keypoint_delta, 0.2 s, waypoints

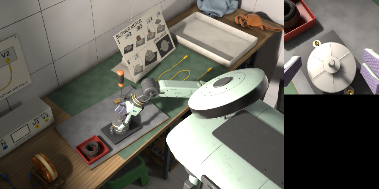R -107 1207 1065, -57 82 -5, -9 0 100, 99. Base. Camera 2148, 0 70 72, 100 0 0

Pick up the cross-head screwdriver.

R501462507505502503503502493
